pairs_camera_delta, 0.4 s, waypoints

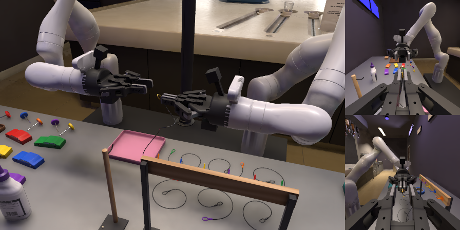R -80 -72 684, 93 12 -35, -36 48 -80, 28. L -2 -36 671, -93 -19 31, 37 -48 80, 3. Camera 603, 0 -86 -52

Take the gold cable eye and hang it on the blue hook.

R: position x=+8 y=+2 z=-2 | L: position x=+0 y=+0 z=+0 grip=-3
